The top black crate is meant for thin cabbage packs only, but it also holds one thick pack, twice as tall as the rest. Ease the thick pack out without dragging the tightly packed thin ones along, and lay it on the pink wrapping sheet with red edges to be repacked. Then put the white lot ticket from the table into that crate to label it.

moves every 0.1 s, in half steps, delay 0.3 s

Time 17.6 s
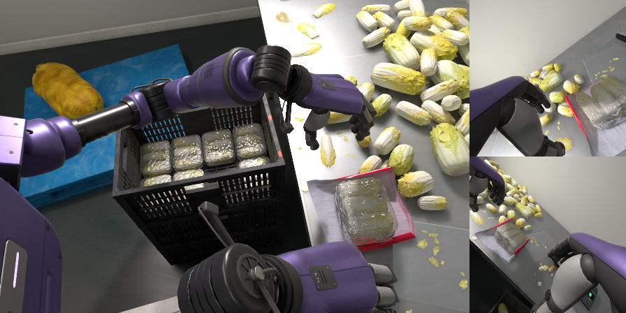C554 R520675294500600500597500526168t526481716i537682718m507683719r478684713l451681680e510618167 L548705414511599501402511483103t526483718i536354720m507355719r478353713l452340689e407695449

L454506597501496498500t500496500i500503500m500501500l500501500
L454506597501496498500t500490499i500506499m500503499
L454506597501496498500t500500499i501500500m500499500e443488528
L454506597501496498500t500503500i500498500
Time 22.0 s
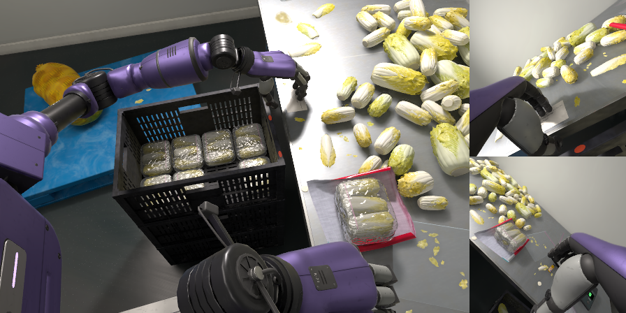C554 R520676294500600500597500526168t526481716i537682718m507683719r478684713l451681680e510618167 L520745488523597505405523479068t526465718i537372719m507370719r478371713l452369691e349698467

L485512500502500491500t500496499i500504499m500501500
Lt501488498i500507499m500504499l500501500
Lt501481497i500509499m500506499
Li500508499m500506499
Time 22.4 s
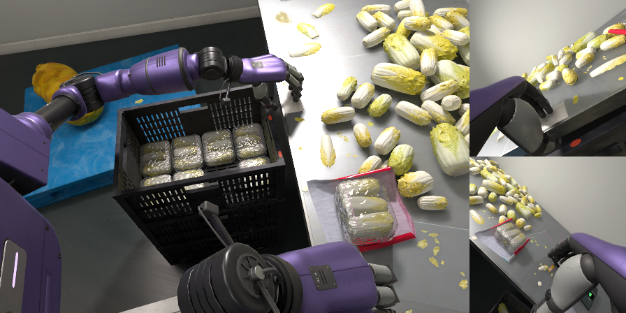C554 R520675294500600500597500526168t526481716i537682718m507683719r478684713l451681680e510618167 L518746487536593508409537480062t526462718i537376719m507373719r478375713l452371691e338700466

Lt499509502i500496501m500500501
Lt499514502i500494501
Li500493501m500497501
Lt500503500i500498500m500498501
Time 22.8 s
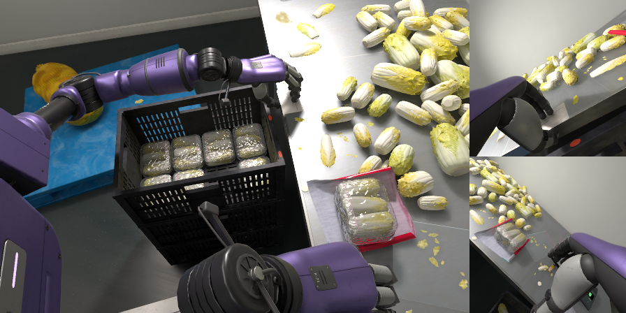C554 R520675294500600500597500526168t526481716i537682718m507683719r478684713l451681680e510618167 L518746487536593507409536480043t527450716i537381719m507378718r478375713l452372691e338700466

Li500501500
Lm500500501
Lt500496500i500504500m500503501r500505500l500504500
L496508501498500501500t500496500i500505500m500504501r500506500l500505500
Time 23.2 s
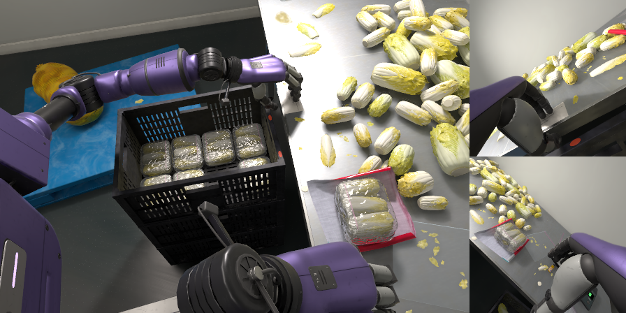C554 R520675294500600500597500526168t526481716i537682718m507683719r478684713l451681680e510618167 L518746487535593508409536480058t526460717i537376720m507375719r478375713l452372691e338700466

L494508502499500496500t500496500i500505500m500505500r500506500l500505500
L490508501499500496500t500497500i500505500m500505500r500506500l500505500
L485508500499500496500t500497500i500506500m500506500r500506500l500505500
L485508498501498496500t500497500i500506500r500506500l500505500
L487508497501498496500t500496500i500506500m500505500r500506500l500505500
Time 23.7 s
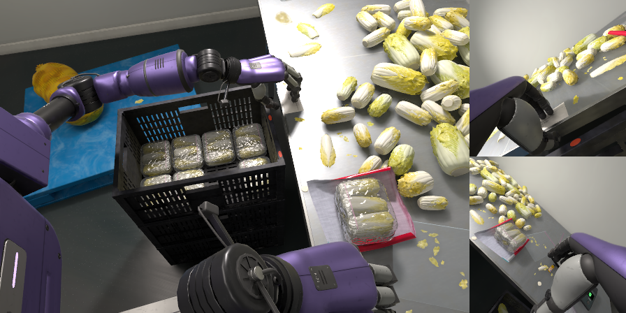C554 R520675294500600500597500526168t526481716i537682718m507683719r478684713l451681680e510618167 L518746488538592508410539481049t527456717i537382720m507378719r478383713l452378691e336701466

L487508499501500496500i500506500m500506500r500506500l500505500
L487508499501500496500t499496500i500507499r500506500l500505500e507512494
L485508500500500494500t499496500i500508499m500506499r500506500l500505500
L485508500500500494500t500496500i500507499m500506499r500506500l500505500
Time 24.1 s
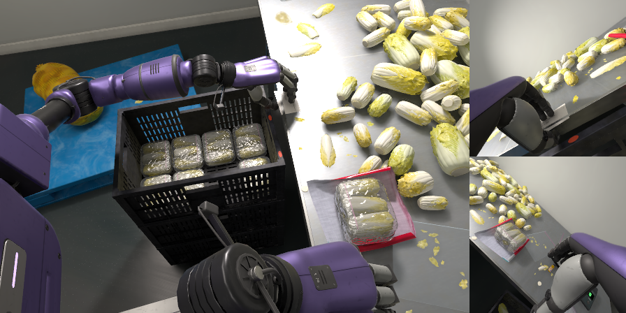C554 R520675294500600500597500526168t526481716i537682718m507683719r478684713l451681680e510618167 L516746487544589509413545481040t527452717i537388720m507384720r478391713l452385691e331703464

L487506499501500496500t500496500i500506500m500505500r500506500l500505500
L489502499499500498500t500495500i500506500m500505500r500506499l500505500
L491498498500500500500t500495500i500500499m500499500r500506499l500505500
L491496498500498500500t500495500i500499499r500506500l500505500
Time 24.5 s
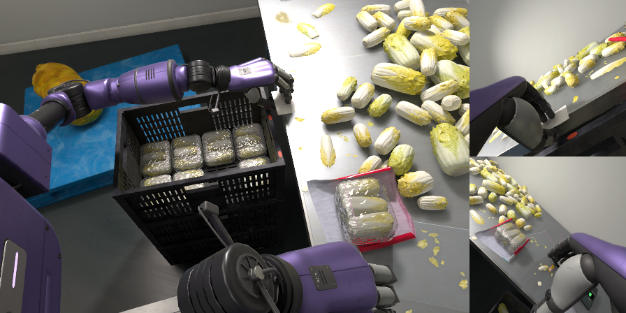C554 R520675294500600500597500526168t526481716i537682718m507683719r478684713l451681680e510618167 L514746487550586510416551482029t526447718i537394720m507390719r478399713l452392691e326705462

L493490498499498498500t500499500i500503500m500501500r500497500l500502500
L493486498501500498500t500496498i500506499m500504499
L494488500501500496500t500496499i500506499r500496500
L494488500501500496500t500495499i500505499m500503500r501500500
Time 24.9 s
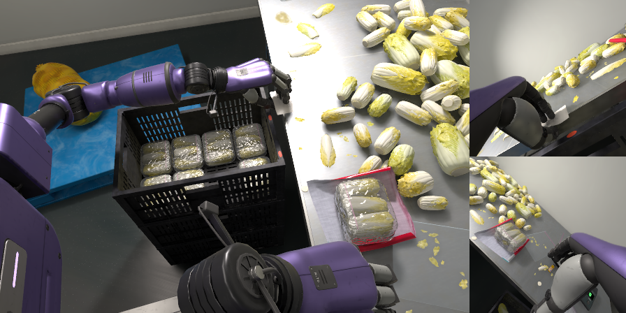C554 R520676294500600500597500526168t526481716i537682718m507683719r478684713l451681680e510618167 L513745487552585511417553481023t527442718i537395720m507390719r478404713l452397691e324706461

L493488498501500496500t500501501i500501501r500503500l500503500
L494488500501500496500t500499501i500503501m500504501r500505500l500505500
L496494499t500498501i500504500m500505500r500505500l500505500
L498496499499500498500t500496501i500506500m500505500r500505500l500505500
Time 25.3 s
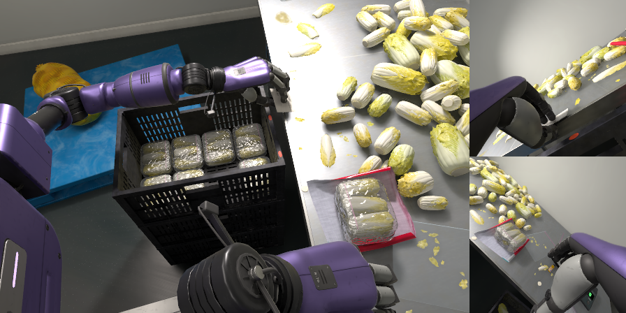C554 R520675295500600500597500526168t526481716i537682718m507683719r478684713l451681680e510618167 L512742487555583512419556482014t527438717i537402719m507395719r478401713l452398691e322707460

L498498499t500495500i500505500m500505500
Lt500495500m500505500
Lt500494500m500505500
Lt499500500m500505500
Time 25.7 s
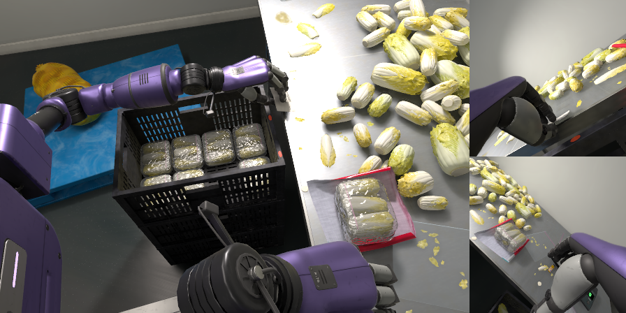C554 R520676294500600500597500526168t526481716i537682718m507683719r478684713l451681680e510618167 L512741487556582512420557482005t527435718i537407720m507401719r478408713l452404691e321708460

Lt500495498i500505498m500501499r500503500l500503500
L495500497t501484494i499511496m500503498r500504500
Lt503472490i499515494m500505497
Lt503471489i498516494m500507497l500501500
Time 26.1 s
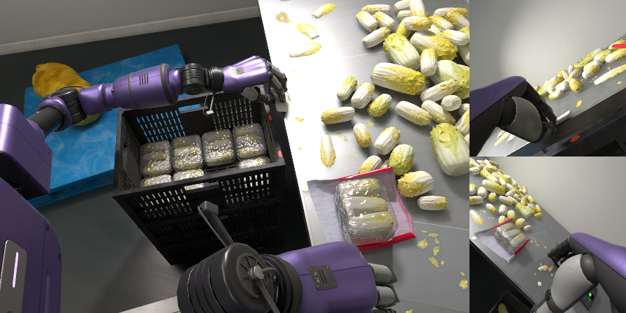C554 R520675294500600500597500526168t526481716i537682718m507683719r478684713l451681680e510618167 L512741487556582512420557482000t526433718i537408720m507406719r478409713l452406691e321708460

hold
Li498517493r501504498
L496488499
L494468500501500502500
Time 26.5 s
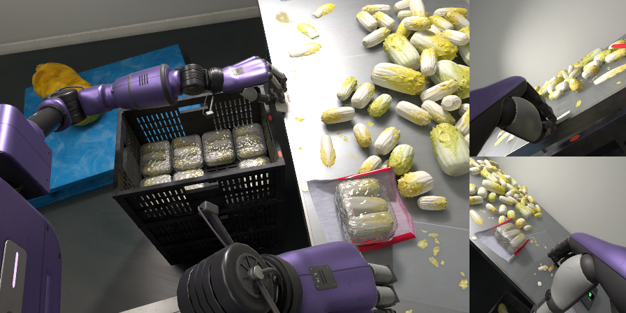C554 R520675294500600500597500526168t526481716i537682718m507683719r478684713l451681680e510618167 L512742486556582512420557482000t526429717i536409720m507406719r478411713l452408691e321708460

L491450498
L487436497499500502500
L477438490498500507500r500499500
L463444485496500509500
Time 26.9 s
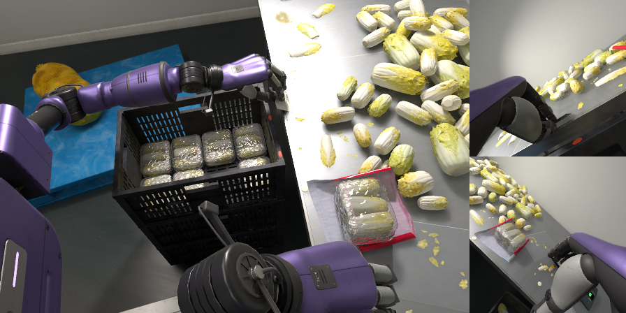C554 R520675294500600500597500526168t526481716i537682718m507683719r478684713l451681680e510618167 L511736486556582512420557482000t526429717i537409719m507406719r479415711l452408691e320705461

L444460478497498513500
L425478467495496520500
L412496459494496524500
L410508458493498527500
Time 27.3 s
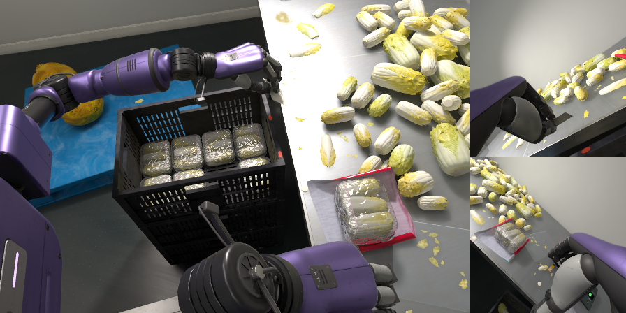C554 R520676294500600500597500526168t526481716i537682718m507683719r478684713l451681680e510618167 L503724483551585511417552480000t526429717i537409719m507406719r479414711l452408691e315695465

L418528458491498527500
L431554461491498527500
L452578469494500524500
L476594482496502518500
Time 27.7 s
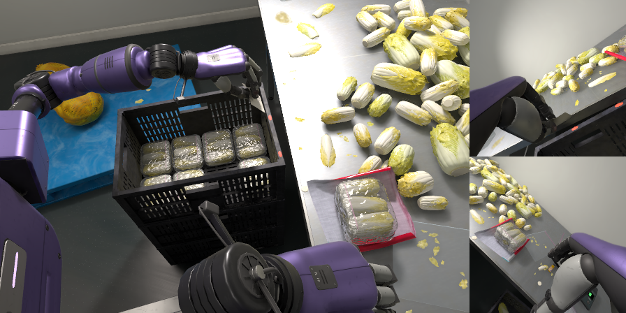C554 R520675294500600500597500526168t526481716i537682718m507683719r478684713l451681680e510618167 L483725476537592510411539475000t526429717i537409719m507406719r479414711l452408691e303693463

L489604491495502512500
L495606497496502507500
L499604498499502504500
L499602498499500504500
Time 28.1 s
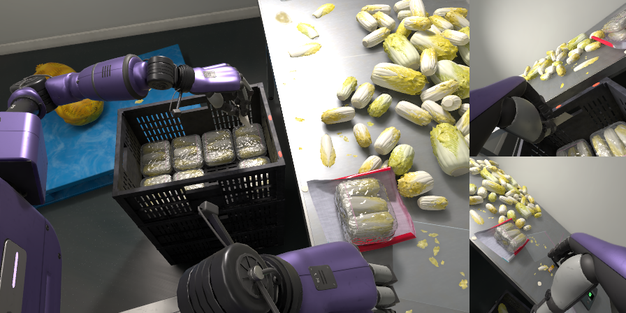C554 R520675294500600500597500526168t526481716i537682718m507683719r478684713l451681680e510618167 L476746472526596507408527473000t526429717i537409719m507406719r479414711l452408691e301695461

L498600499
L498598501500500500500
L496590499500500500500t504474490r500501500
L495574497
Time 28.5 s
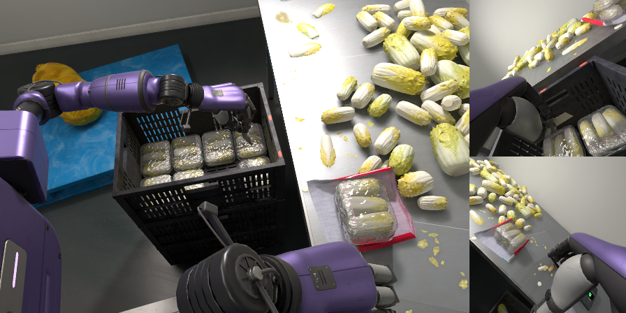C554 R520676294500600500597500526168t526481716i537682718m507683719r478684713l451681680e510618167 L476769471521598506406521473000t526429717i537409719m507406719r479414711l452408691e304701459

L491556496
L482542496501498496500
L474534495500498494500
L472530495502500493500
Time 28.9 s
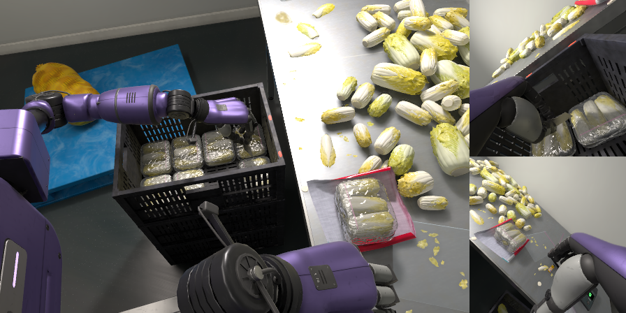C554 R520676294500600500597500526168t526481716i537682718m507683719r478684713l451681680e510618167 L476786471520598505406520474000t526429717i537409719m507406719r479414711l452408691e306708455

L474528495503500495500
L476528496
L482522496499500498500
hold
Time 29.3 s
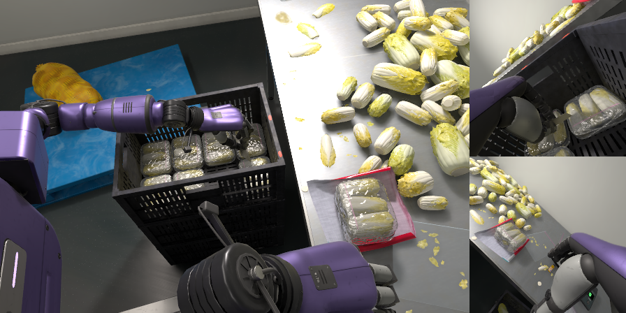C554 R520675294500600500597500526168t526481716i537682718m507683719r478684713l451681680e510618167 L471793471524597506407525474000t526429717i537409719m507406719r479414711l452408691e299712449

hold
hold
hold
L493500498t502487496i499509497m501503499
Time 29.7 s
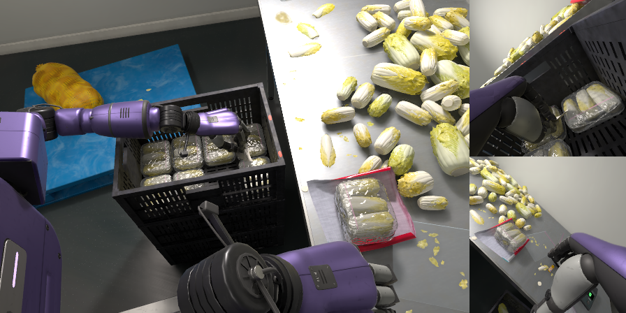C554 R520675294500600500597500526168t526481716i537682718m507683719r478684713l451681680e510618167 L469796470526596506407527474000t526429717i537409719m507406719r479414711l452408691e297713447

L487500497t500499500i500501500m500501500
L483498498t500501500i500499500m500499500r500498500l500498500
L481496497t500502500i500497500m500497500r500497500l500497500
L478486496t500503499i500496499m500496499r500495500l500495500
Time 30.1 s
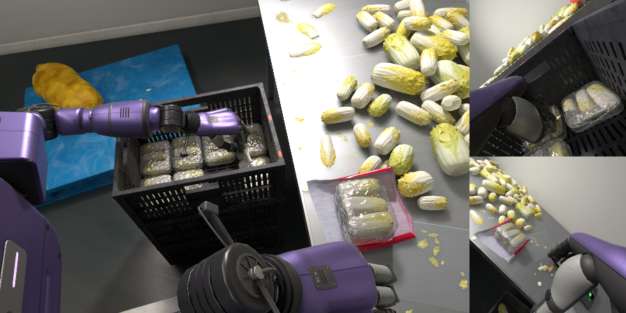C554 R520676294500600500597500526168t526481716i537682718m507683719r478684713l451681680e510618167 L468796470525597506407526474000t526430717i537408720m507406719r479414711l452408691e296713447

L476472494t500507500i500488501m500491500r500490500l500491500
L476456494t500519500i500483500m500484500r500483500l500485500
L478448496t500523501i500478500m500479501r500478501l498477500e505468526
L484430496t500515500l500482500e509458533
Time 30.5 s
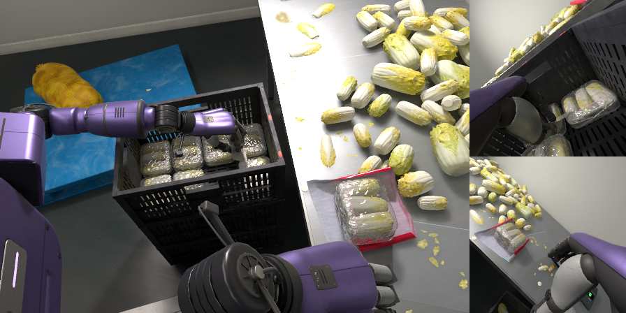C554 R520676294500600500597500526168t526481716i537682718m507683719r478684713l451681680e510618167 L463792470526596506407527474007t526435717i537402720m507401718r479408711l452402691e291710447

L489414497m500493500r500486501l500487500e512452538
L491398496m500499500l501495500e515446541
L488394495499500504500e518444543
L491392496
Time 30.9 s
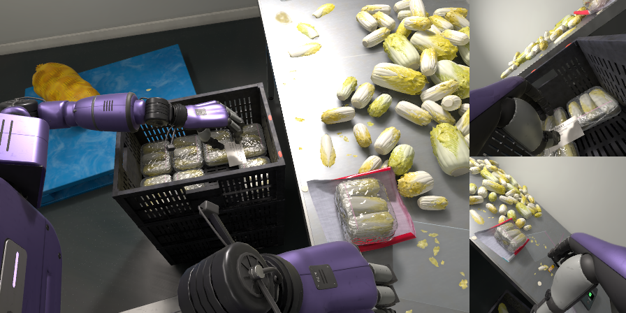C554 R520675295500600500597500526168t526481716i537682718m507683719r478684713l451681680e510618167 L460777469527596507408528473049t526456717i537381720m507380719r478384712l452378691e285702449

L490394494
L492392494
L492392494
L493404496
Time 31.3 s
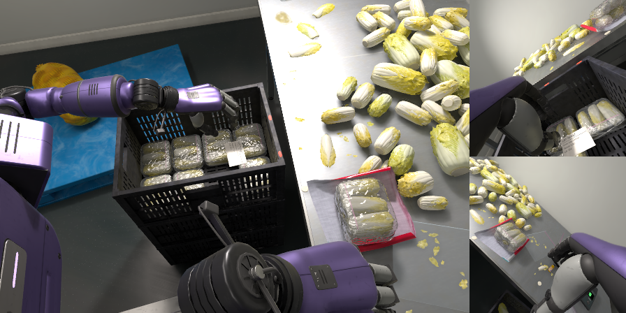C554 R520676294500600500597500526168t526481716i537682718m507683719r478684713l451681680e510618167 L457754469526596507408527473050t526456717i537380720m507380719r478380713l452376691e282694452

L493418498e533458539
L495438497e531460537
L497458497
L498478499
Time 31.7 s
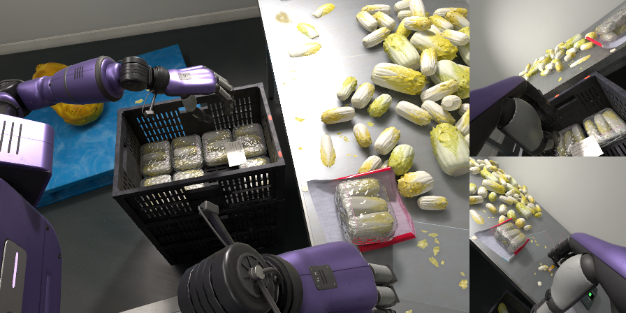C554 R520676294500600500597500526168t526481716i537682718m507683719r478684713l451681680e510618167 L455733468526596507407527473050t526456717i537380720m507380719r478380713l452376691e281689454

hold
hold
hold
hold
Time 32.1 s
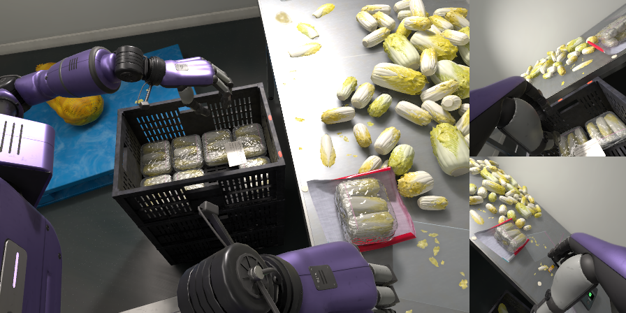C554 R520675294500600500597500526168t526481716i537682718m507683719r478684713l451681680e510618167 L455728468525597507407526473050t526456717i537380720m507380719r478380713l452376691e282688455

hold
L499496498
hold
hold
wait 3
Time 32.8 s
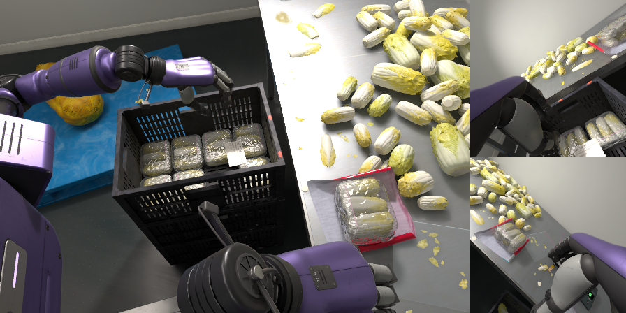C554 R520675294500600500597500526168t526481716i537682718m507683719r478684713l451681680e510618167 L455728468525597507407526473050t526456717i537380720m507380719r478380713l452376691e282687455

hold
hold
hold
hold
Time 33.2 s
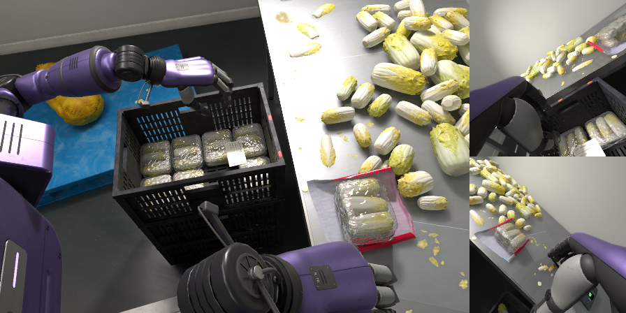C554 R520675294500600500597500526168t526481716i537682718m507683719r478684713l451681680e510618167 L455728468525597507407526473050t526456717i537380720m507380719r478380713l452376691e282687455

hold
hold
hold
hold
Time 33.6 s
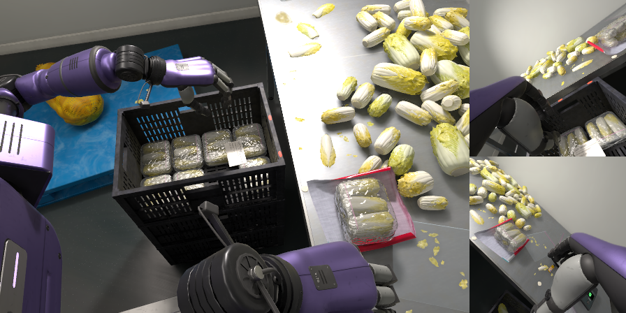C554 R520675294500600500597500526168t526481716i537682718m507683719r478684713l451681680e510618167 L455728468525597507407526473050t526456717i537380720m507380719r478380713l452376691e282687455

done
